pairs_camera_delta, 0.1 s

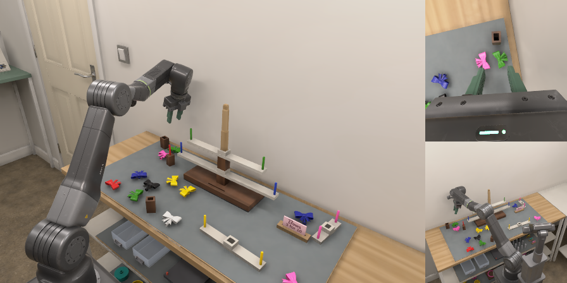R -170 -102 1385, -22 71 67, 72 -34 60, 42. Base. Camera 773, 2 -88 -48

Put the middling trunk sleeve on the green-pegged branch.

position x=-32 y=+20 z=+55 rotation rx=+10.7 ry=-3.7 rz=+10.2 | base forward=+0 left=+0 turn_left=+0.0
